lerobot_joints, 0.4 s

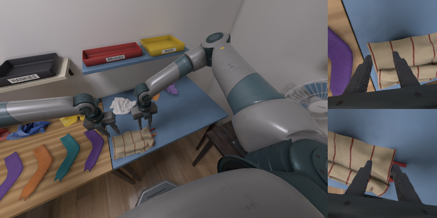R joints 97 25 -117 117 84 -59 87, 501 -62 76, 0 11 -99, 8 -99 -11, 46. L joints 91 35 -109 116 82 -68 78, 521 123 78, 0 -9 -100, -8 -99 9, 46. Torso joints 710. Base. Head -23 49. Camera 128 -30 652, 60 -25 -76, -38 -92 0
{"right_j1.pos": 96.7, "right_j2.pos": 25.2, "right_j3.pos": -117.2, "right_j4.pos": 116.6, "right_j5.pos": 83.6, "right_j6.pos": -59.4, "right_j7.pos": 87.0, "right_grip.pos": 36, "left_j1.pos": 90.7, "left_j2.pos": 34.7, "left_j3.pos": -108.8, "left_j4.pos": 115.8, "left_j5.pos": 82.5, "left_j6.pos": -68.3, "left_j7.pos": 77.7, "left_grip.pos": 36, "t1.pos": 710.1, "forward.pos": 0.0, "left.pos": 0.0, "turn_left.pos": 0.0, "pan.pos": -22.6, "tilt.pos": 49.2}

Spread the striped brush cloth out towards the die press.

{"right_j1.pos": 96.5, "right_j2.pos": 23.5, "right_j3.pos": -117.3, "right_j4.pos": 113.4, "right_j5.pos": 85.1, "right_j6.pos": -61.2, "right_j7.pos": 89.2, "right_grip.pos": 36, "left_j1.pos": 90.3, "left_j2.pos": 33.5, "left_j3.pos": -108.6, "left_j4.pos": 112.7, "left_j5.pos": 83.3, "left_j6.pos": -69.2, "left_j7.pos": 80.0, "left_grip.pos": 36, "t1.pos": 710.0, "forward.pos": 0.2, "left.pos": 0.0, "turn_left.pos": 0.0, "pan.pos": -22.6, "tilt.pos": 49.2}
